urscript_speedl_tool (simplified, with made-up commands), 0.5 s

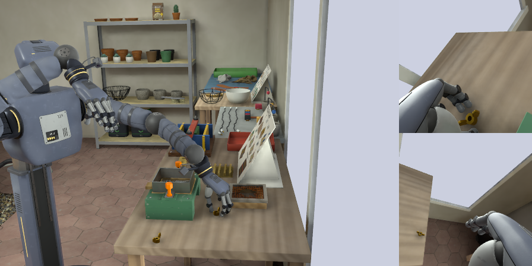R -305 310 1144, 0 100 0, 81 0 -58, 96, tips 15 -12 123, 21 106 124, 4 106 125, -13 107 122, -28 104 102. L 50 688 1298, 0 100 0, -84 0 54, 34, tips 15 -23 124, 24 -71 126, 6 -72 125, -10 -40 66, -21 -39 60. Base. Camera 704, -1 29 96, 100 2 0

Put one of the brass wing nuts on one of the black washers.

right: speedl(in_tool([0.000, 0.000, 0.000, 0.00, 0.00, 0.00]), a=5)
right: rq_move(0)
right: set_thumb([0.000, 0.000, 0.000])
right: set_index([0.000, 0.000, 0.000])
right: set_middle([0.000, 0.000, 0.000])
right: set_ring([0.000, 0.000, 0.000])
right: set_little([0.000, 0.000, 0.000])
left: speedl(in_tool([0.001, 0.000, 0.007, 0.00, 0.00, 0.00]), a=5)
left: rq_move(190)
left: set_thumb([0.000, -0.007, 0.000])
left: set_index([0.000, 0.009, 0.000])
left: set_middle([0.000, 0.007, 0.000])
left: set_ring([0.000, 0.000, 0.000])
left: set_little([0.000, 0.000, 0.000])
set_base([0.000, 0.000, 0.000])
